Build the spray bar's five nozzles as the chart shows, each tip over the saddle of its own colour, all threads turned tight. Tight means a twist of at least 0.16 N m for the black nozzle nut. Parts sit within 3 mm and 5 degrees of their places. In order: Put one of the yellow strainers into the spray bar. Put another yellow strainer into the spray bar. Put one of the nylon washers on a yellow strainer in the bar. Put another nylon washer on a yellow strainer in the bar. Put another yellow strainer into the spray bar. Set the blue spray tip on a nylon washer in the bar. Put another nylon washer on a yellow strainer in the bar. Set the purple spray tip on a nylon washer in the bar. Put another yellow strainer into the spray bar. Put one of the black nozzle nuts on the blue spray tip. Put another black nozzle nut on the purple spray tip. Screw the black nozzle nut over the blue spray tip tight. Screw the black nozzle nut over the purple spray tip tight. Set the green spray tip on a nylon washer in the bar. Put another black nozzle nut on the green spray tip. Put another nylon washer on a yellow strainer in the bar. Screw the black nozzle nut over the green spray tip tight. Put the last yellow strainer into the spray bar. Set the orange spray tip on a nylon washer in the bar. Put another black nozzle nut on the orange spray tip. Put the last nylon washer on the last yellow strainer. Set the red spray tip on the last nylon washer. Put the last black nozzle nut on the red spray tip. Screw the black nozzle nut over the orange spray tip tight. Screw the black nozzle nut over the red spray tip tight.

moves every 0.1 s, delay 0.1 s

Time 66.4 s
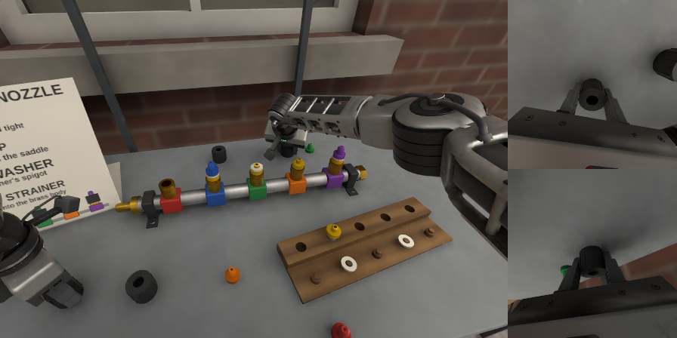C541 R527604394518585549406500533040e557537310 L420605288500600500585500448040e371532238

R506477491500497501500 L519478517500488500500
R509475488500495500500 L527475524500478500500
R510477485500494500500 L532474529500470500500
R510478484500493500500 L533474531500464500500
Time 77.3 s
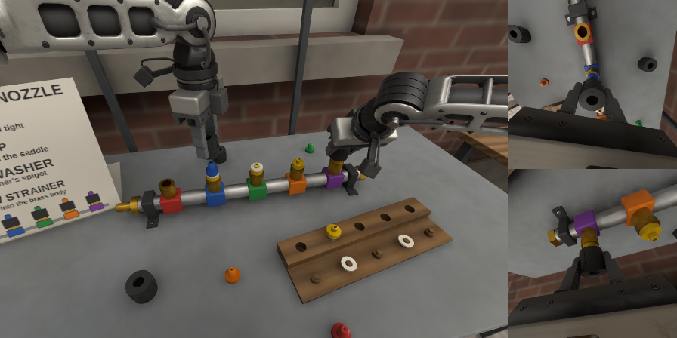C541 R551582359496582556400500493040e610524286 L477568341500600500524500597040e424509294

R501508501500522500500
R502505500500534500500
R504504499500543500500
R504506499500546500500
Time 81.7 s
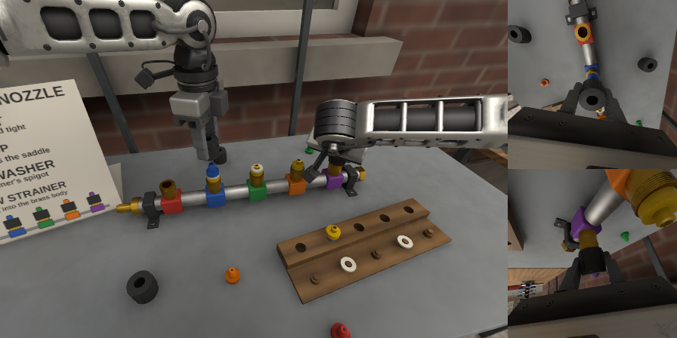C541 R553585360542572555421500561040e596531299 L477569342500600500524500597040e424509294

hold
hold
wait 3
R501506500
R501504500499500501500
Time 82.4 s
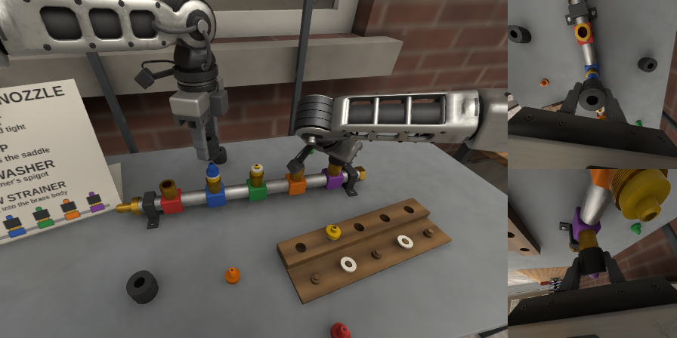C541 R553585359551571548432500573040e589532303 L477569342500600500524500597040e424509294

R501503499
hold
R500502499
R499502499
R499503500
R500503500
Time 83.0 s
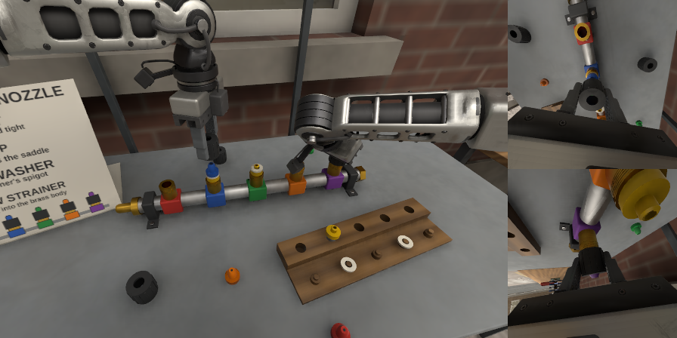C541 R553585359551572548432500573040e589532302 L477568342500600500524500597040e424509294

R500502501
hold
R501503501
R501502500
R502502500
hold
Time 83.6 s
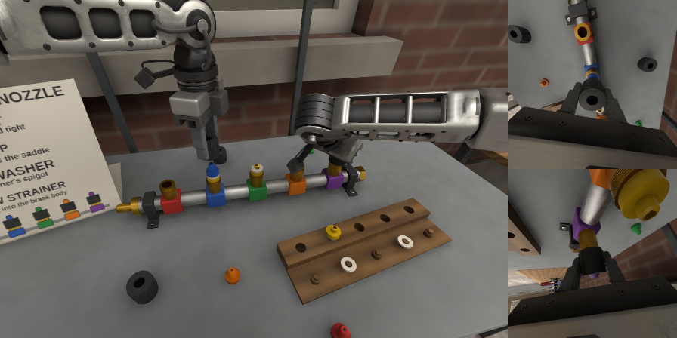C541 R553585359551572548432500573040e589532302 L477569342500600500524500597040e424509294

R502503499
R502503498
hold
R502502497
R501503497
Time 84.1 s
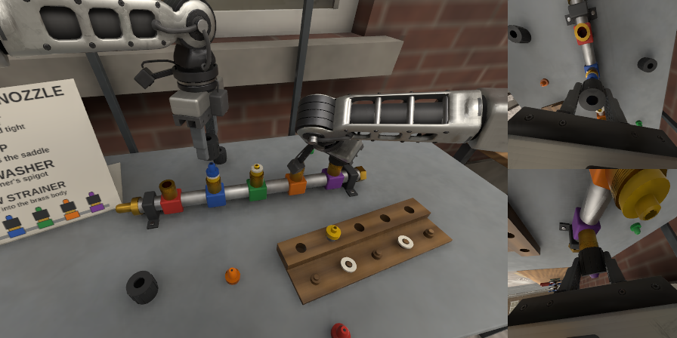C541 R553585359550572548431499573040e590532302 L477569342500600500524500597040e424509294

R500503497
hold
R500503497
R499503498
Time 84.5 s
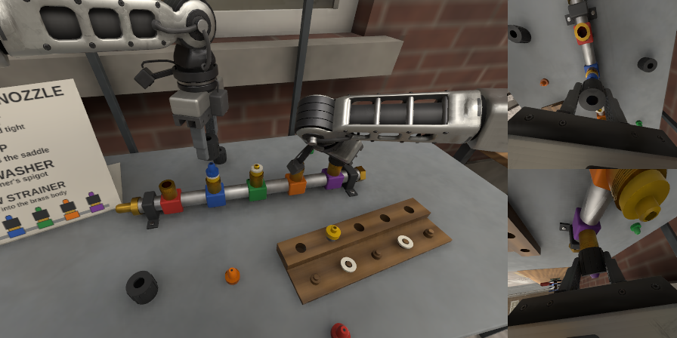C541 R553585359551571548432499573040e589532302 L477569342500600500524500597040e424509294

R498503499
R498503500
R499503501
R498502502
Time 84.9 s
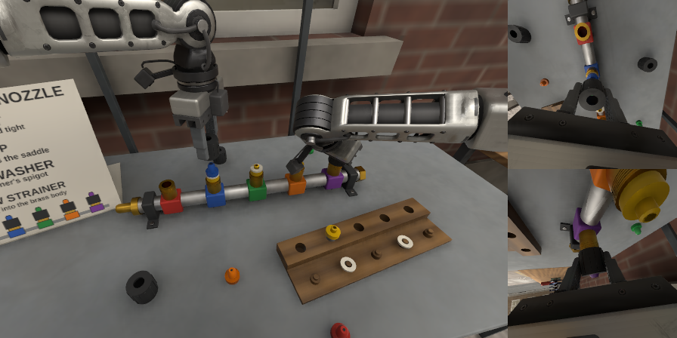C541 R553585359551571548432500573040e589532303 L477569342500600500524500597040e424509294

R498502503
R499503504
R500502504
hold
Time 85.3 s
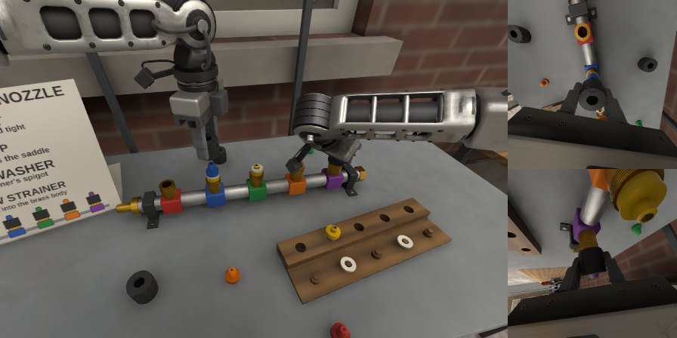C541 R553585359552572547432501573040e588532303 L477568342500600500524500597040e424509294

R501502503500500501500
R501502502501501501500
R501502500501502501500
R501502499500502500500
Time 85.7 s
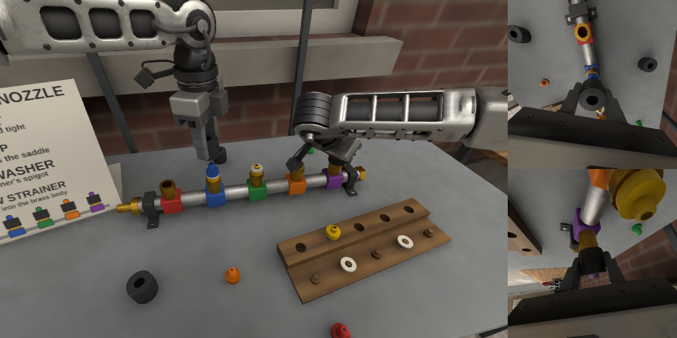C541 R553585359552572546433501574040e588532303 L477568342500600500524500597040e424509294

R501502498500502500500
hold
R501503498
hold
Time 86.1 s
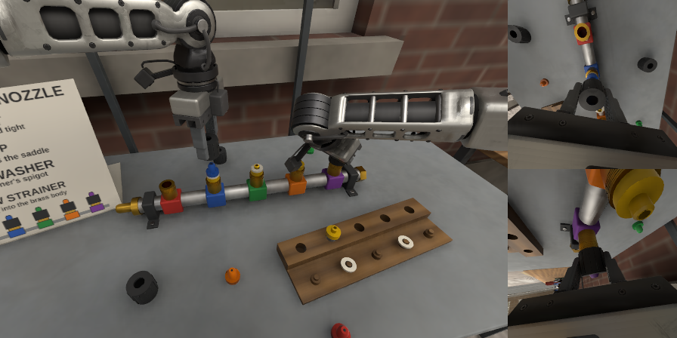C541 R553584359553571546435499576040e588532303 L477569342500600500524500597040e424509294

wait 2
R502503498
R503502498
R504503498
R504502497
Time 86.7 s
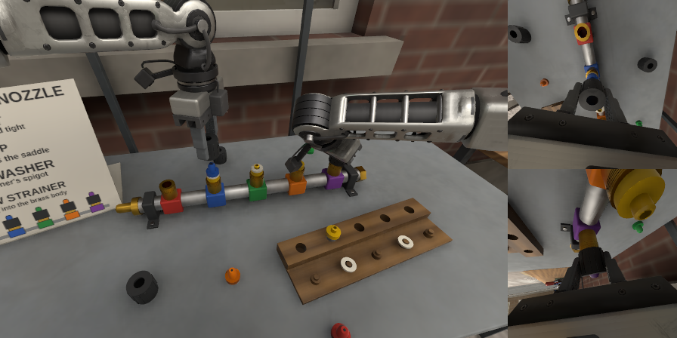C541 R553585359553572546435499576040e588532303 L477569342500600500524500597040e424509294

hold
R504503497
R501503500499500500500
R499502502
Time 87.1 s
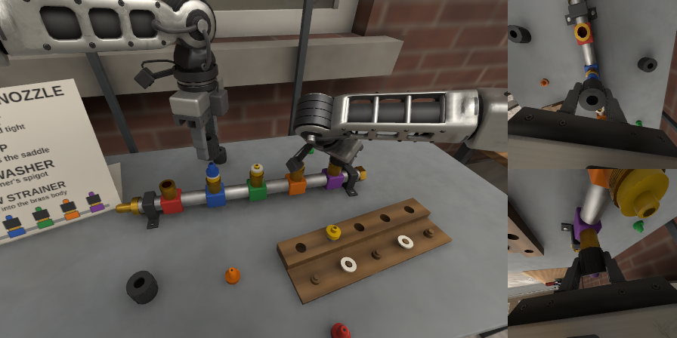C541 R554584358552572546435498576040e589532303 L477569342500600500524500597040e424509294

R501501502
R501500502
hold
R501501501
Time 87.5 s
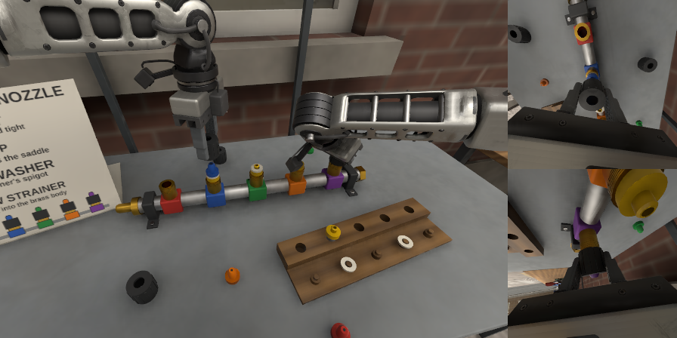C541 R553584359552572546435499576040e589532303 L477569342500600500524500597040e424509294

R502502500
hold
hold
R503502499
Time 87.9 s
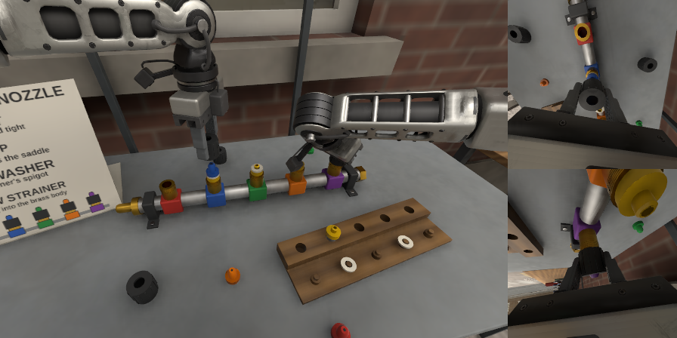C541 R554585359552572546435499576040e589532303 L477569342500600500524500597040e424509294

R503503498
hold
R503503497
R502503496
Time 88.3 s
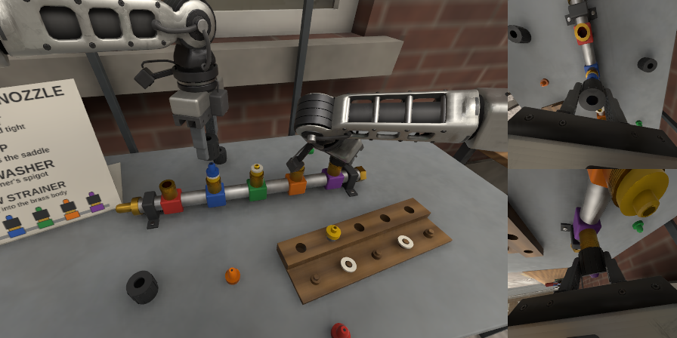C541 R554585359552572546435498576040e589532302 L477569342500600500524500597040e424509294

R502503496
R502503496
R501503495
hold
R500503497
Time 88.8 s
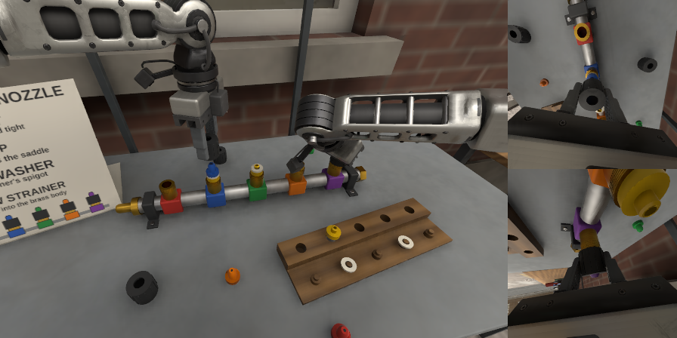C541 R554584358552571547435497576040e590532302 L477569341500600500524500597040e424509294

R500503498
R500504500
R500503501
hold
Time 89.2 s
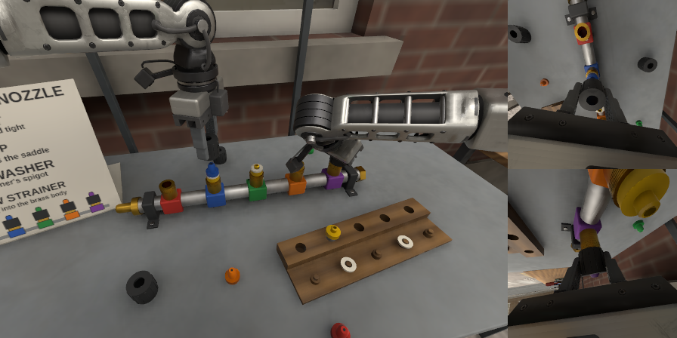C541 R554584358552571546435498576040e589532303 L477569342500600500524500597040e424509294

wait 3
R500503500
R499502500
hold
R498502499
R497502499
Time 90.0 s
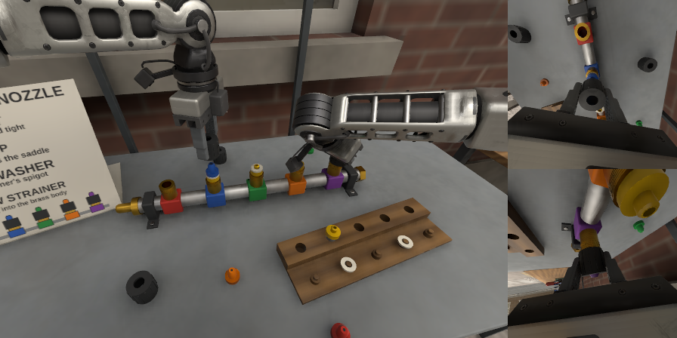C541 R553584358553572546435499576040e589532303 L477569342500600500524500597040e424509294

R496502499
R495503499
hold
R496502500
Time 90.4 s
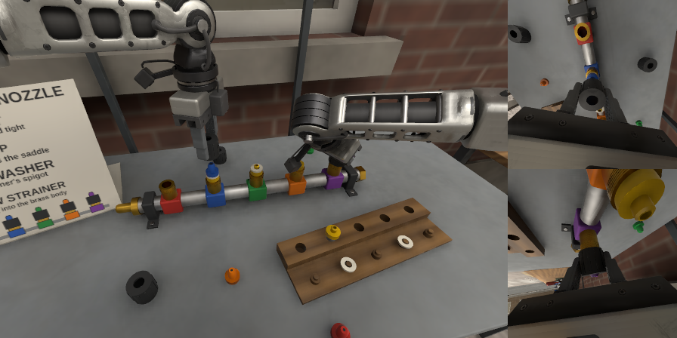C541 R552585358553572546435499576040e588532303 L477569342500600500524500597040e424509294

R499500500
R500500500500500501500
R500501500
R500502500501500501500
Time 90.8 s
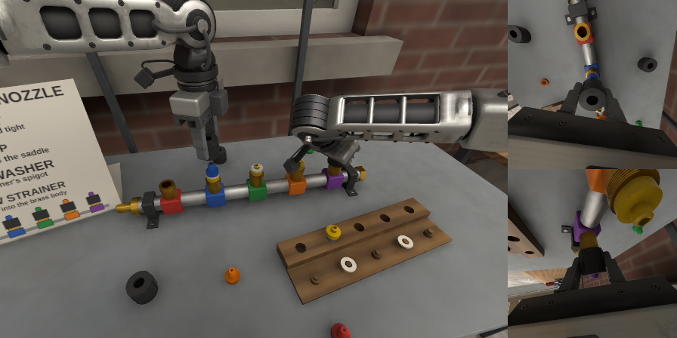C541 R552585358552572545435499576040e588532303 L477569342500600500524500597040e424509294

R499503500501500501500
R499503500501500501500
R500503501
hold
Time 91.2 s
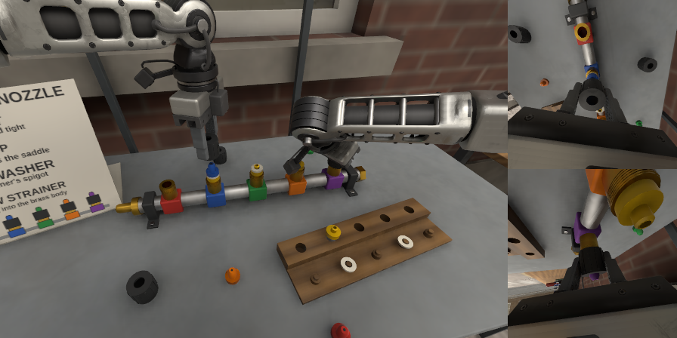C541 R552586358552572546435499576040e588532303 L477569342500600500524500597040e424509294

R500504501
R500503501500501501500
R500503500
R500503500499500500500
R501503500
R501502500499500500500
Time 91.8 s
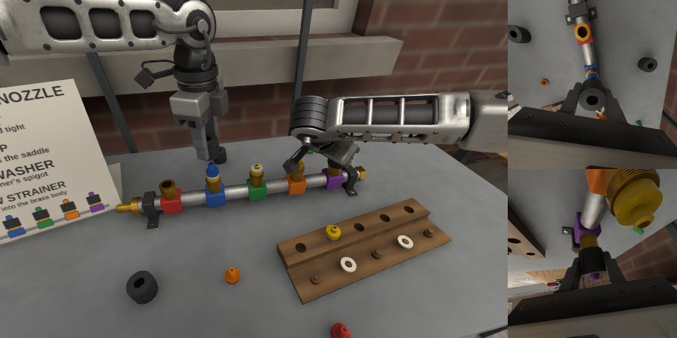C541 R552586358553572545436499577040e587532303 L477569342500600500524500597040e424509294

hold
R501503500499501500500
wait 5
R502503500
R502503499
R501503498
R500503499
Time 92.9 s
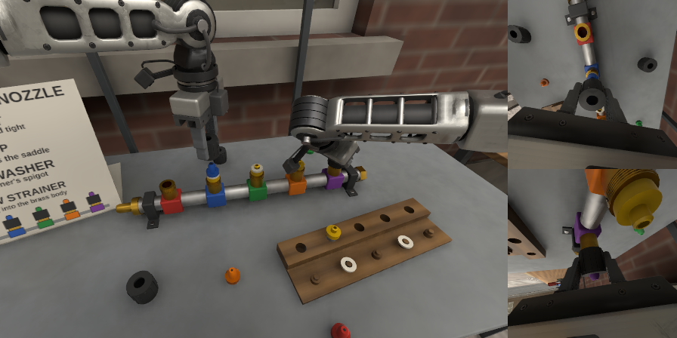C541 R552586358553572544437499577040e587532303 L477569342500600500524500597040e424509294

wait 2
R500503500
hold
R500503501
hold
R501503501
R502503502
hold
R503503501
hold
R504503500
hold
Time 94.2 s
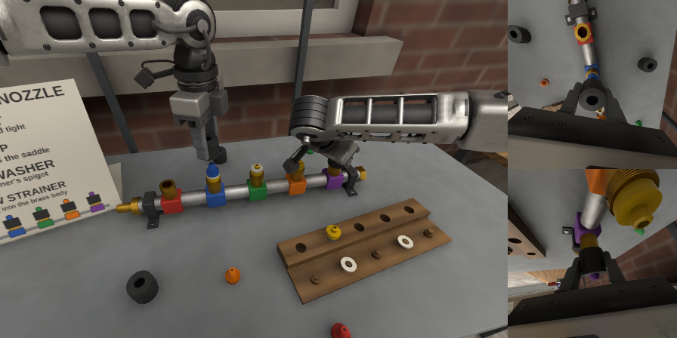C541 R553586358553572544436499577040e587532303 L477569342500600500524500597040e424509294

R504503499
R504503498
hold
R503503497
R500500500500500500500
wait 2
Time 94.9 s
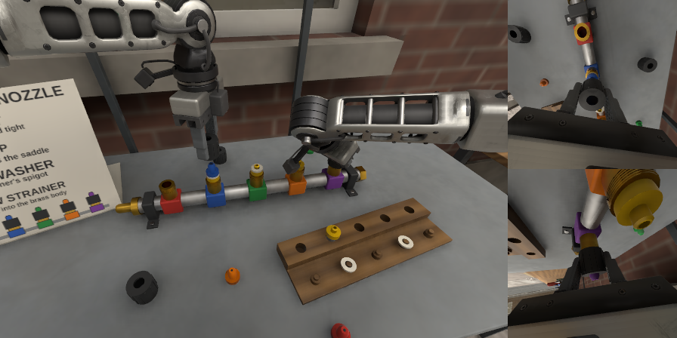C541 R552586358553572545436499577040e587532303 L477569342500600500524500597040e424509294

hold
hold
R501500500500500500512
hold
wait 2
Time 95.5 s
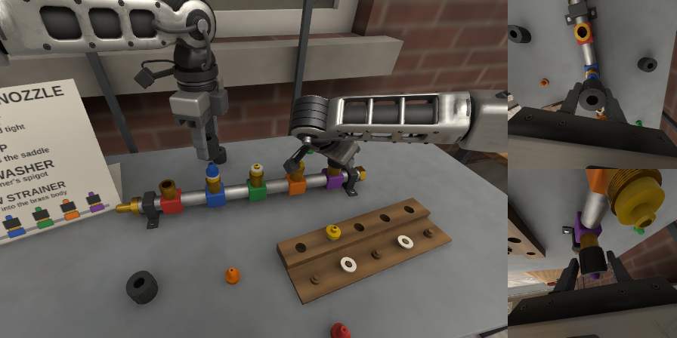C541 R553586358553572545436499577052e587532303 L477569342500600500524500597040e424509294

R499500500497494503500
R497501499491482508500
R497501499486473512500
R497500499484469512500
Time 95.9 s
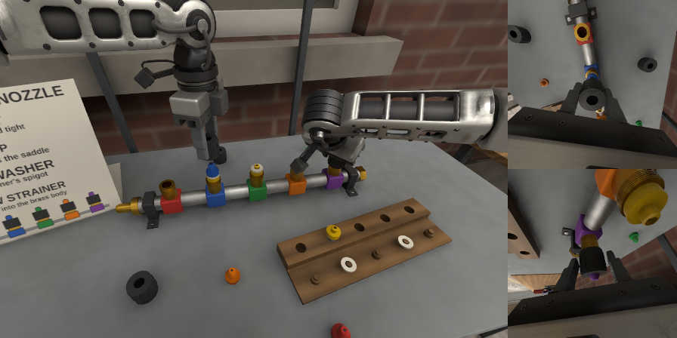C541 R552586358539580546424501565052e592532301 L477569342500600500524500597040e424509294

R496500499483468510500
R496501498481468508500
R497501498480469505500
R498501498480469503500
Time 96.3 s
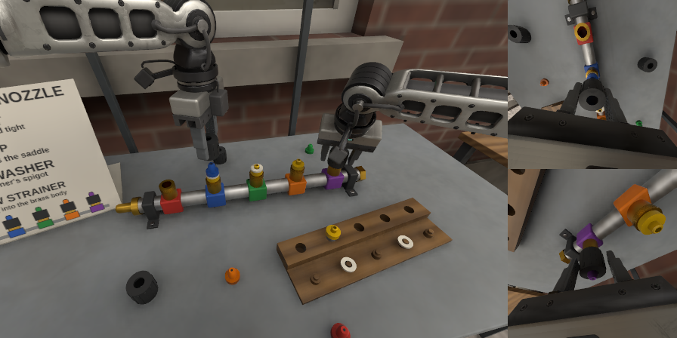C541 R550586357508594533403500523052e602531294 L477569342500600500524500597040e424509294

R498501497480468501500
R499501497480468498500
R500501497483474497500
R500500498491486498500
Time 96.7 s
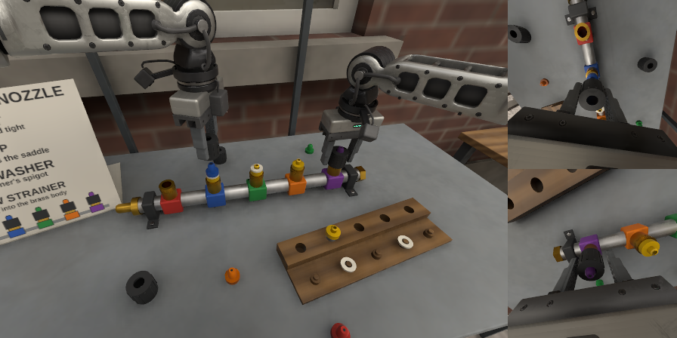C541 R550587356499600502403500474052e596531299 L477569342500600500524500597040e424509294

hold
hold
hold
R500500501500500500483
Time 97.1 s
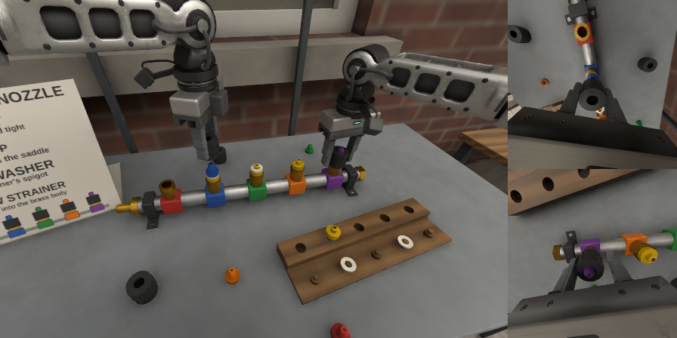C541 R550586356500600500405500470052e595531299 L477569342500600500524500597040e424509294

hold
hold
hold
R497500499500510501500 L500504500500490500500
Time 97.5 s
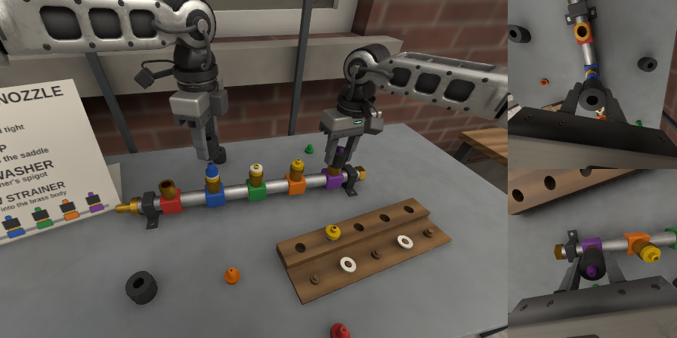C541 R551586356500600500404500471040e595531299 L477569342500600500524500597040e424509294

R497501499500532501494 L500512499500469500500
R497501499500549500500 L500519499500461500500
R497502499500556501500 L500521499500474500500
R497502499500557501500 L500520500500490500500
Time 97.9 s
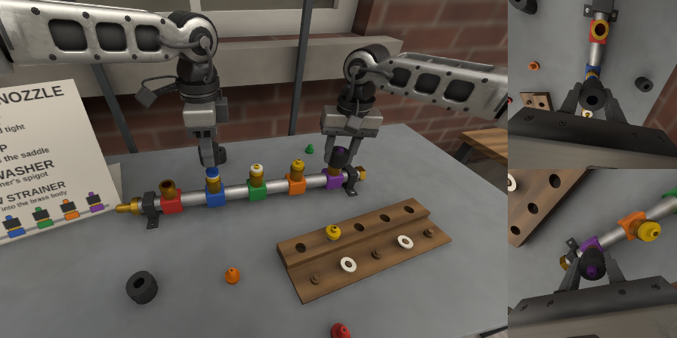C541 R551586356500600500402500521040e595531299 L477574341500600500484500599040e424510294

R498502499500556500500e499496500 L499518500500497500500
R498502498500556501500 L500516500
R498502498500557501500 L500514500
R499502498500557501500 L500512500500505500500
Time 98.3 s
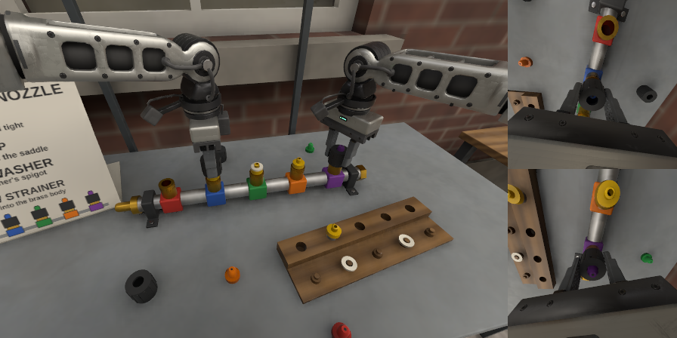C541 R550586356500600500460500591040e595529299 L478582341500600499479501598040e424513295

R499502498500557501500 L499509499500516500500
R499502497500557501500 L499506500500530500500
R499502497500556501500 L500503500500544500500
R499502496500556500500 L500503500500554500500e498504501
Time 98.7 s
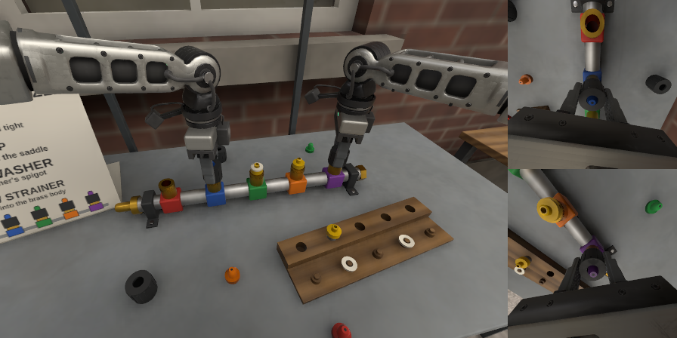C541 R550586356500600500531500595040e595529299 L477585341500600499511501599040e424515295

R499502496499557500500 L501502499501558499500
R499502496499557500500 L500502499500558499500
R498502495499556500500 L501502500500558500500
R498502495499556501500 L501502500500558500500
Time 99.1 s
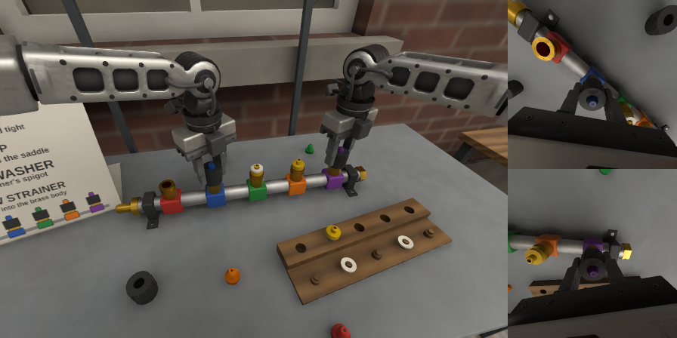C541 R551587357500600501595500531040e594529299 L477586341500600500588501548040e422519296

R498502495499557501500 L501502500500559500500
R497502495499557501500 L501502500500559500500
R497502495499556501500 L501502500500558500500
R496502495499556501500e500497500 L501501500500558500500
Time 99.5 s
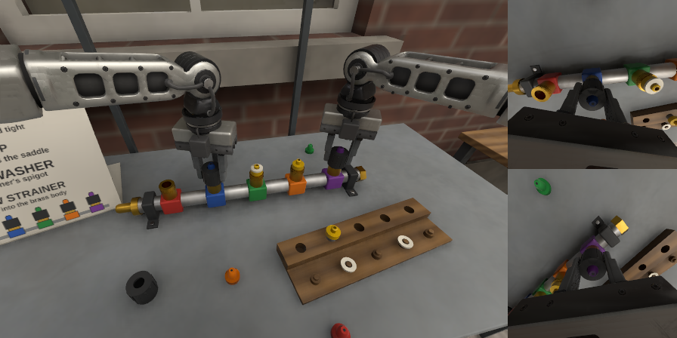C541 R551587357500600501591500460040e595529299 L477586341500600500597500475040e422522296

R496502495499556501500e500497500 L501501500499559500500
R496502495499556501500e500499500 L501501500499559500500
R496502495499556501500e500500500 L501501500500558500500
R495502496500556501500e500499500 L501501500500558500500
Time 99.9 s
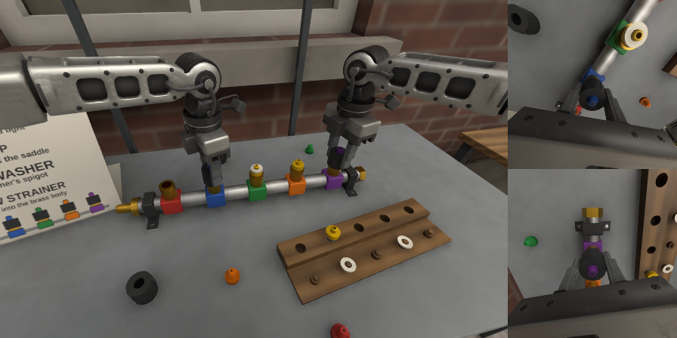C541 R551587357501600501532500405040e594528299 L477587341499600500543500410040e421524297

R495502496500556501500e500499500 L501501500500559500500
R495502497500546502500e501498499 L501501500500559499500
R495502497500524501500 L501501500500558499500
R495502497500507501500 L501501500500558500500
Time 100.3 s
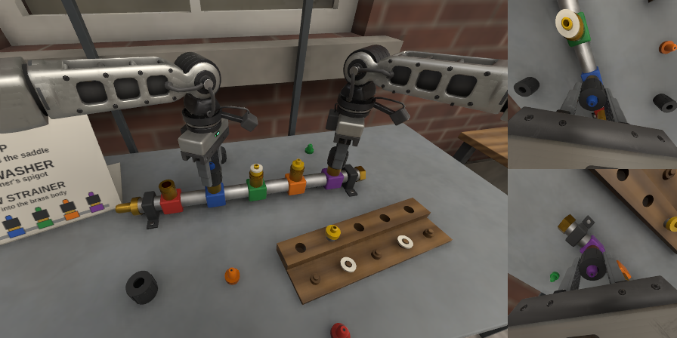C541 R551587356501600500462500408040e594527299 L477587341499600500459500409040e421525297

L501501500499559500500
L501501500499559500500
L501501500500559500500e500501500
L501501500500559500500
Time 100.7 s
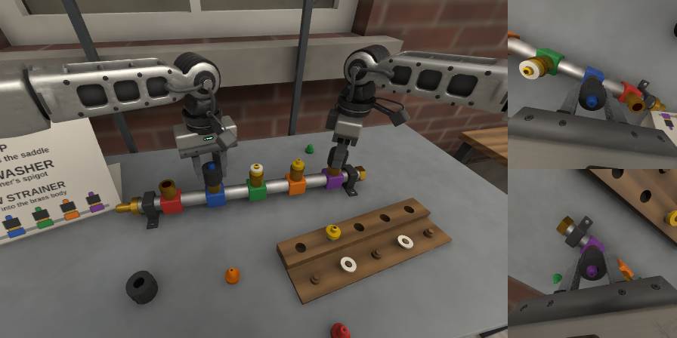C541 R551587356500600500459500409040e594527299 L477587341500600500404500472040e420527297

L501501500499558500500
L501501500499547500500
L501501500500525500500
hold
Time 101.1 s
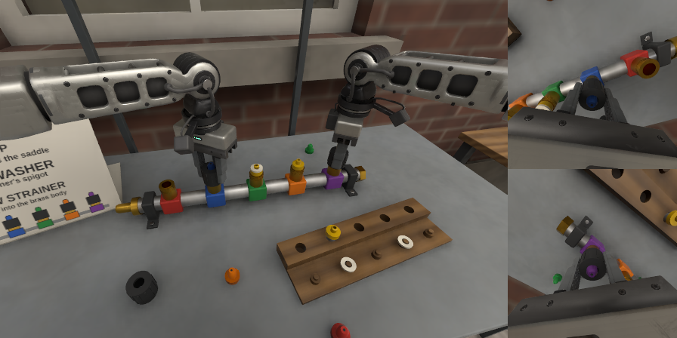C541 R551587356500600500459501409040e594527299 L477587341500600500410500544040e420528297

L501501500500501500500
hold
hold
R496502497500499501512 L501501500500500500512
hold
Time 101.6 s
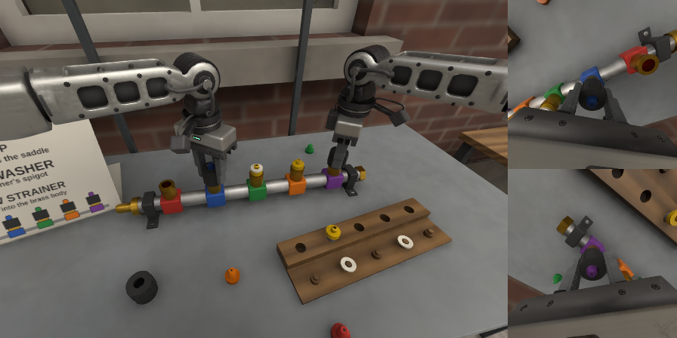C541 R551587356500600501459501409040e594527299 L477587341500600500412500547040e420528297

R496501498
hold
R500500501500490500500 L500500500500489500500
R500499501500467500500 L500499500500467500500
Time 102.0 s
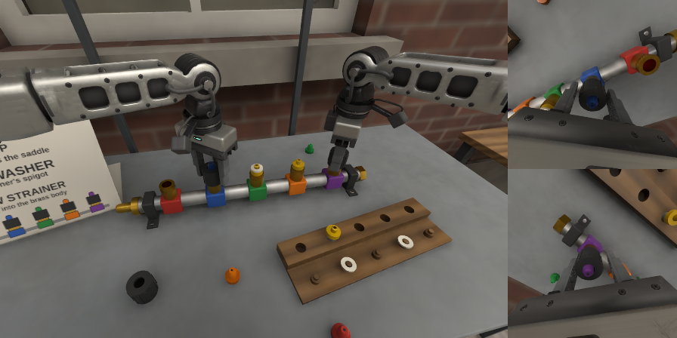C541 R550587356500600500462500408052e595527299 L477587341500600500411500545052e421528297

R500499500500449500500 L500499500500450500500
R500499500500444500500 L500499500500444500500e501494500
R501500500500443499500 L500500500500443500500
R500500500501442500500 L500500500500443500500
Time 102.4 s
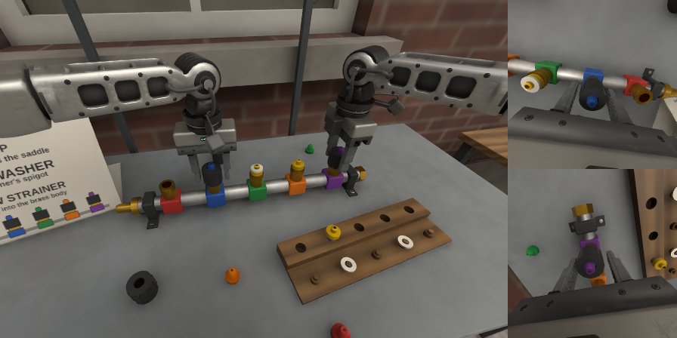C541 R550587356500600500532500405052e595528299 L477587341500600500403500475052e421527297

R500500500500442500500 L500500500500443500500
R500500500500443500500 L500500500500443500500
R500500500500443500500 L500500500500443500500
R500500500500442500500 L500500500500443501500
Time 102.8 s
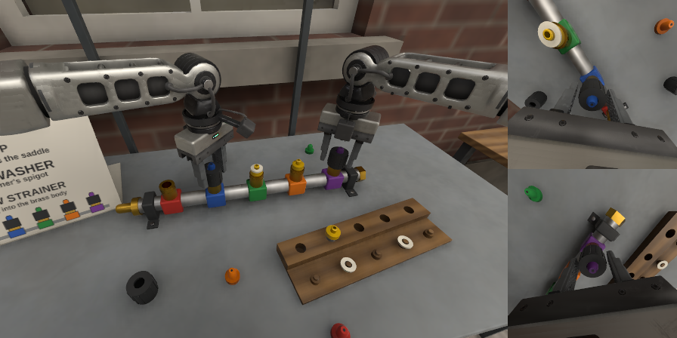C541 R550587356500600500593500463052e595529299 L477587341500600500455500411052e421526297

R500500500501442500500 L500500500500442501500e503493500
R500500500501442500500e501497499 L500500500500442500500
R500500500500443500500 L500500500501443500500
R500499500500443500500 L500500500501443500500
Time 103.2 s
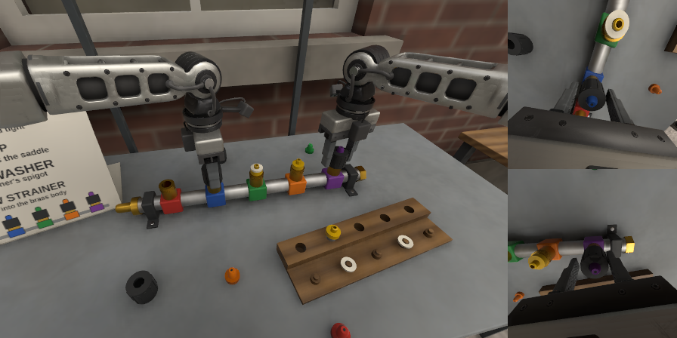C541 R550587356500600500583500555052e595529299 L477587341500600500548500412052e422523297

R500501500500442500500 L500500499500443500500
R500500500500442500500 L500500500500443500500
R500500500500443500500 L500500500500443500500
R500500500501443500500 L500500500500443500500
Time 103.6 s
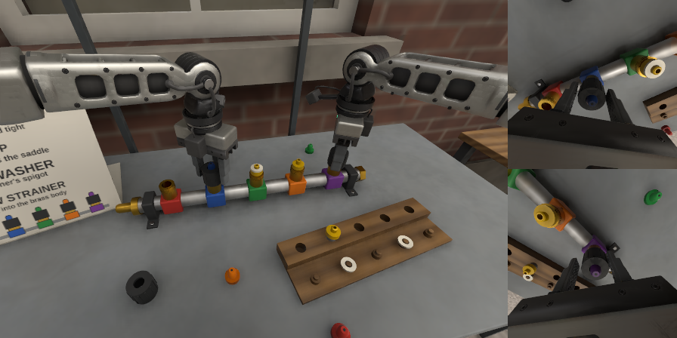C541 R550587356500600500523500597052e595530299 L477587341500600500595500467052e422522297

R500500500501442500500 L500500500500443500500
R500500500500442500500 L500500500500443500500
R500500500500443499500 L500500500500443500500e503490499
R500500500500443499500 L500500500500443501500
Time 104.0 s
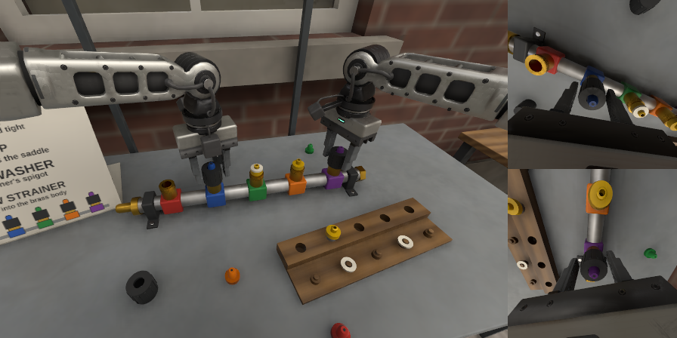C541 R550587356500600500442500581052e595531299 L477587341500600500587500550052e422521296

R500500500500453500500e500498500 L500500500500443501500
R500500500500475500500 L500500500500443500500
L500500500500453500500
L500500500500476500500
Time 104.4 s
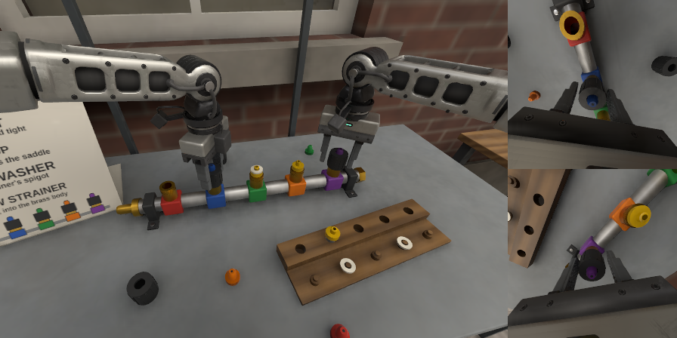C541 R550588356500600500408500540052e595531299 L477588341500600500522501598052e423517296

hold
hold
R500500500500500500483 L500500500500500500483
hold
